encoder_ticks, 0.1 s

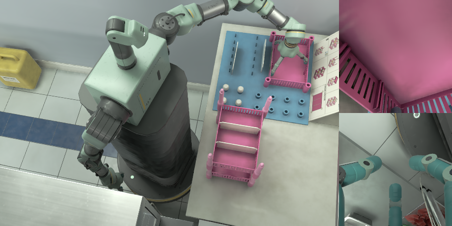R joints -26 11 -9 37 -139 17 117, -71 -290 479, -3 7 -100, 89 46 0, 40, tips 0 -28 147, 24 14 147, -24 14 147. L joints 72 63 -100 63 -107 74 -4, 472 559 900, 0 0 -100, 96 28 0, 142, tips 0 99 134, 89 -49 135, -88 -50 134. Torso joints 504. Base. Camera 525 -447 2428, -25 31 -92, 88 47 -8
1757,2176,1943,2467,467,2240,3381,40,0,-28,147,24,14,147,-24,14,147,2865,2763,911,2770,836,2892,2004,142,0,99,134,89,-49,135,-88,-50,134,504,0,0,2048

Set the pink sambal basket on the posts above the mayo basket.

1757,2176,1942,2466,469,2240,3380,40,0,-28,147,24,14,147,-24,14,147,2876,2770,909,2784,828,2903,2007,142,0,109,127,94,-58,128,-93,-56,129,504,0,0,2048
